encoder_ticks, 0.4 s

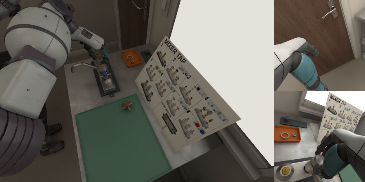R joints 146 37 -97 114 73 -102 112, 724 -98 146, 0 3 -100, 78 -63 -2, 31, tips 22 32 153, 34 83 155, 9 83 154. L joints 90 67 -19 108 69 -96 24, 706 475 204, 0 0 -100, -100 0 0, 119, tips 22 14 152, 30 -130 154, 6 -130 154. Torso joints 281. Base. Camera 691 -611 618, 23 47 -85, 91 -41 2
3711,2464,946,3345,2880,885,3326,31,22,32,153,34,83,155,9,83,154,3075,2809,1831,3279,2830,952,2325,119,22,14,152,30,-130,154,6,-130,154,281,0,0,2048

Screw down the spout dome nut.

3822,2309,763,3156,3215,781,3836,16,23,53,148,33,71,152,8,73,151,3075,2809,1831,3280,2831,952,2325,119,22,14,152,30,-130,154,6,-130,154,280,0,0,2048
